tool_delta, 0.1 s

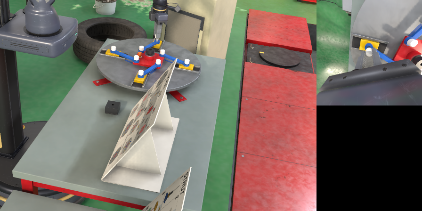R 80 899 1946, 0 100 1, 32 1 -95, 20. Base. Camera 1011, 5 56 83, 100 -9 0

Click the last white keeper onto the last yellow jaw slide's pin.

R501500504500500500480 B500500500
